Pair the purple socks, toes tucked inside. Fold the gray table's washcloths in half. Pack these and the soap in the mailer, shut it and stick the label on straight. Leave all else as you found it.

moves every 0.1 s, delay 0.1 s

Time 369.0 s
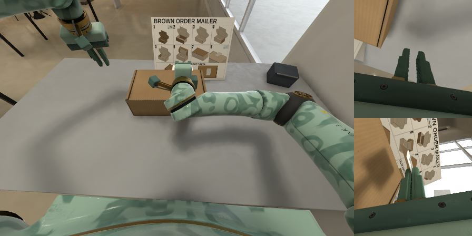C556 R500565347502521598500402521000e571560295 L426564353494597522403500475014e385514284 E503556

R478503500500499500500
R487502499
hold
hold
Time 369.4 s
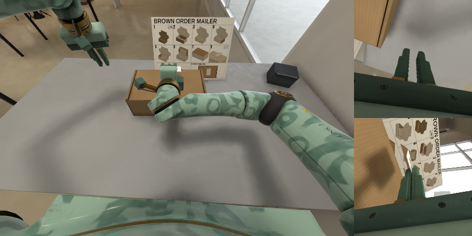C556 R490566347500520598500402520000e563560296 L426564353494597522403500475014e385514284 E503556

hold
hold
R500500500499500500500 L504500501500503500500
R500501500 L510500504500507500500
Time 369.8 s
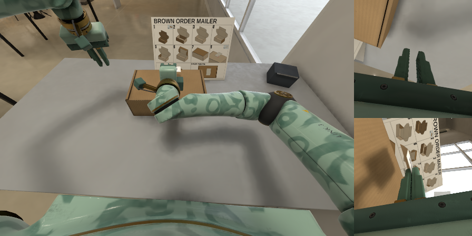C556 R490566347500520598500402520000e563560296 L426564353494597522403500475014e385514284 E503556

R501502500499500500500 L514499505499509501500
R501503500498500500500 L515499505499510501497
R501504500498500500500 L517500506499512501500
R500504500498500500500 L520500506499513501500
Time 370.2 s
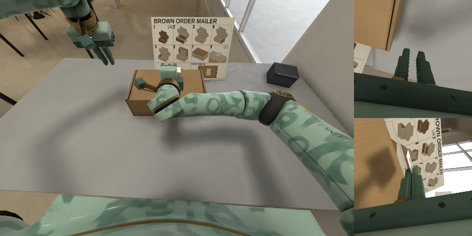C556 R490567347500523597500403523000e563560296 L431564355496598522401499488011e388514287 E503556

R501504500498500500500 L522500506499513501500
R501504500498499500500 L524500506500513501500
R501505499498499500500 L526500506500515501500
R500505499498500500500 L527500506499515501497
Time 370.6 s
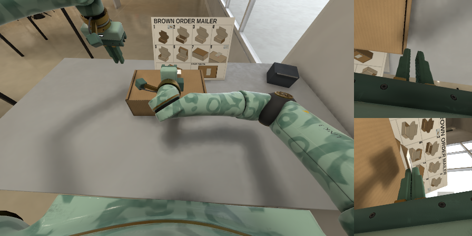C556 R491569347499526597499403526000e563561296 L441564358499598521400497508011e395515292 E503556

R500505499497500500500 L529501505499515501500
R500505500 L530501505499516501500
R500506500499500500500 L532503504499516501500
R500506499 L534504504499515501497
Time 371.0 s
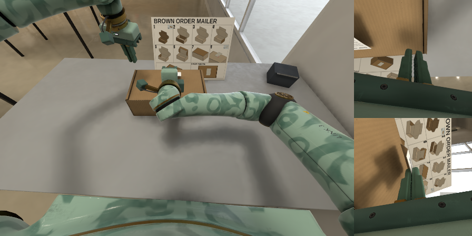C556 R491572347499529596499404529000e563561296 L453565361502598518405496532006e404516298 E503556

R500506499 L535506503499515501500
R500506499 L535507502499515500500
R500507498 L534509501500514500500
R500508497 L532510501500513501500
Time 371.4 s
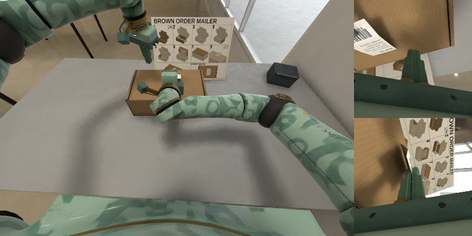C556 R491575347500529596499404529000e563562295 L469567362505599515416496553000e416519303 E503556

R500509495 L529511500500511501500
R500509495 L527511499500510500500
R500508495 L523512499500508500500
R500509496 L519513499500506500500
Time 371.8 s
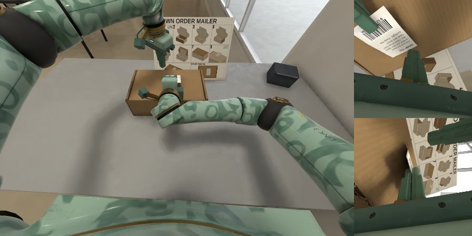C556 R491579345499529596499404529000e563564294 L482572363506599513427495568000e427523305 E503556

R500508497 L516514499500505500500
R500507498 L512512500500504500500
R500504499 L506507499
L502502499
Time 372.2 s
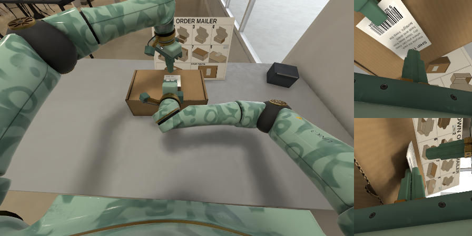C556 R491583344499529596499404529000e563566293 L489578363507599512432495574000e433527306 E503556

hold
hold
hold
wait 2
R500499499
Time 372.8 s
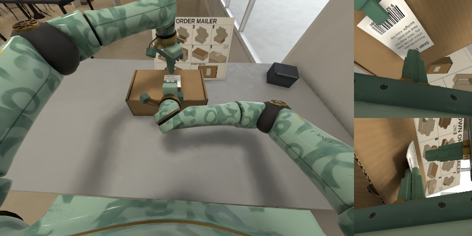C556 R491583344499529596499404529000e564566293 L490579363507599512433495574000e434528306 E503556

L499499499
hold
hold
R500499499
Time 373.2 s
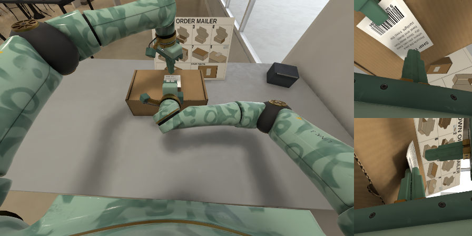C556 R491583344499529596499404529000e564566293 L489579363507599513433495574000e433527306 E503556

hold
L501501500
L502503501
L502504501
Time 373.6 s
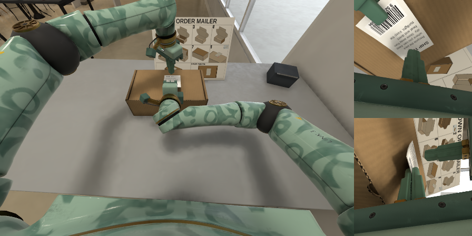C556 R491583344499529596499404529000e564566293 L490580363507599512433495574000e433528306 E503556

L501504501
L501504500
L502504500
L502504500500500501500
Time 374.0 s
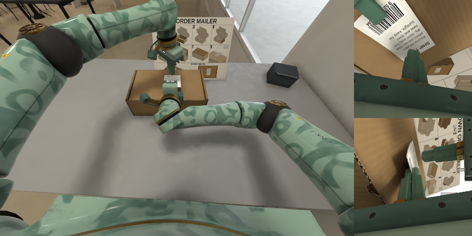C556 R491583344499529596499404529000e564566293 L490582364507599512433495574000e435529307 E503556

L501504500
L501504500
L500504500
L500504500
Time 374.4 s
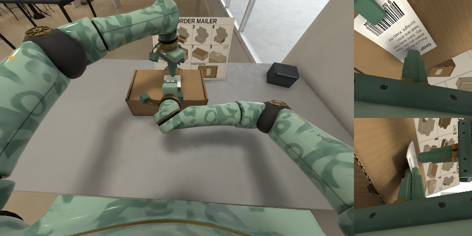C556 R491583344499529596499404529000e564566293 L491584364506599512433495574000e436530307 E503556

L500504500
L500505499
L500505499
L500504499
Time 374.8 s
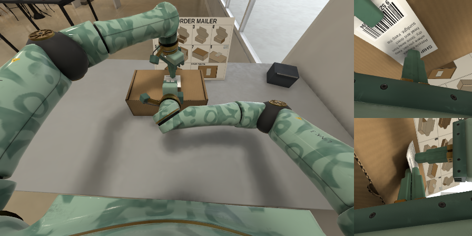C556 R491583344499529596499404529000e564566293 L491586364506599512433495574000e436531307 E503556

L500504499
L500505499
L500499500
hold
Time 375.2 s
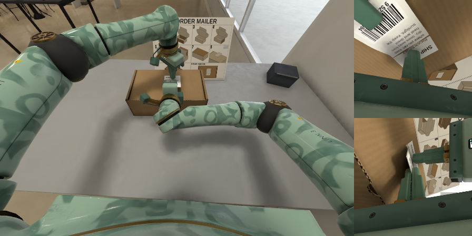C556 R491583344499529596499404529000e564566293 L491587364506599512433495574000e436532307 E503556

hold
hold
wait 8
R500499499500500500513 L499500499
hold
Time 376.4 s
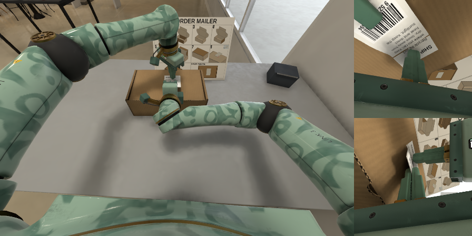C556 R491583344499529596499404529000e564566293 L491587364506599512433495574000e436532307 E503556

hold
R500499500
hold
hold
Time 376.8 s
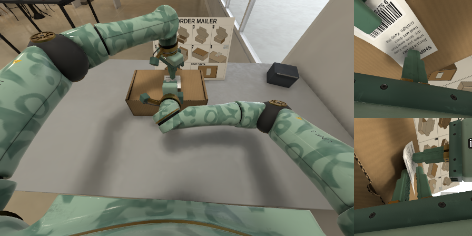C556 R491583344499529596499404529013e564566293 L490587364506599512433495574000e436532307 E503556

hold
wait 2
L501501500
hold
hold
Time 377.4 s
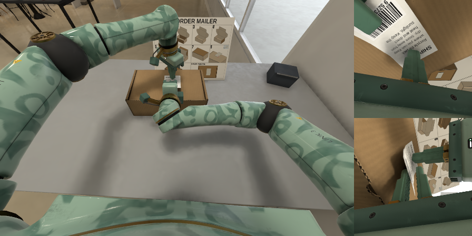C556 R491583344499529596499404529013e564566293 L491587364506599512433495574000e436532307 E503556

R500500499
R500499497
R500498495500500501500
R501498495
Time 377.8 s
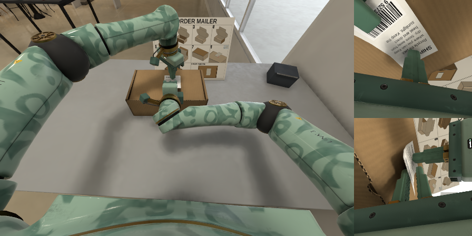C556 R491583344499529596499404529013e564566293 L491587364506599512433495574000e436532307 E503556

R501499495
R500499494
R500498494
R500498494500501500500
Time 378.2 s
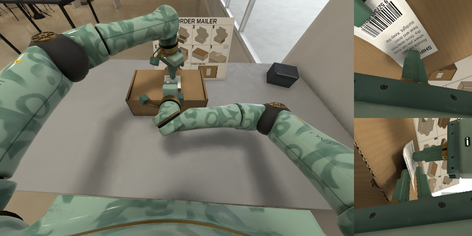C556 R491582341499529596500404529013e564568293 L491587364506599512433495574000e436532307 E503556

R500498494
R500498495
R500499495
R500498494
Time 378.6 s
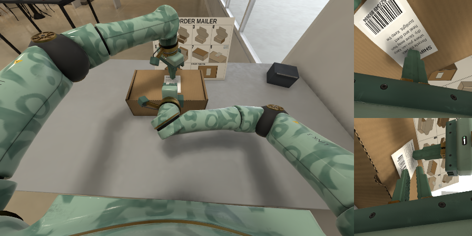C556 R491581339500530596500404530013e563570292 L491587364506599512433495574000e436532307 E503556

R500498494
R500498495
R501498495
R500499494
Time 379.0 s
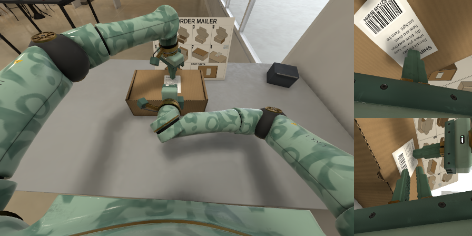C556 R491581337500529596500404529013e563571291 L491587364506599512433495574000e436532307 E503556

R500499494
R500499496
R500499498
hold
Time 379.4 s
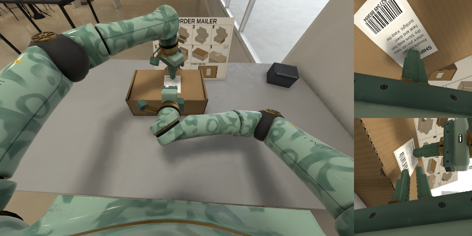C556 R491580334500530596500404530013e563573290 L491587364506599512433495574000e436532307 E503556

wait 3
R501500500
hold
hold
R500500500
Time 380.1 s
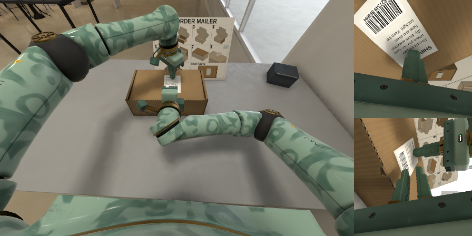C556 R491580334500529596500404529013e563573290 L491587364506599512433495574000e436532307 E503556

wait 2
R510494499 L500498499
R520489498500501500500 L500495498500499499500
R526486498 L501493497
R529485498499501500506 L500493497
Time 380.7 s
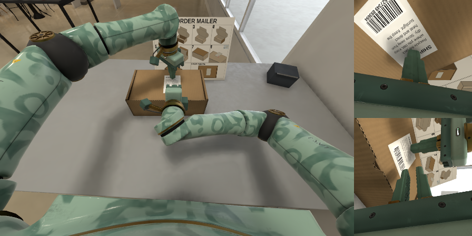C556 R495578334500530596501404530013e566572290 L491586364506599512432495573000e435532307 E503556

R533485499499502500500 L500495496
R537486501499502500506 L500497495
R540486504499503500500 L499498494
R542486507498503500507 L499498493
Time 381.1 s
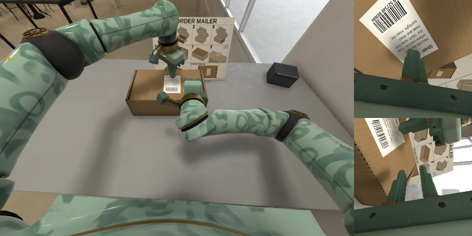C556 R510572334502531595501405531025e579570288 L491584362507599512432495573000e434530307 E503556

R544486510498503500500 L500498492
R546486513498503500507 L501498491
R547488514498503500500 L500499491
R547490513499504500516 L499499492
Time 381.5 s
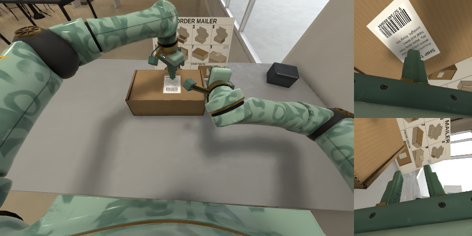C556 R529566339506534594503406534039e597562284 L491584359507599513432495573000e431530306 E503556

R547492511499504500500 L500500494
R547494510498503500517 L500500495
R547495509498503500500 L500500496
R545495508499503500516 L500500496
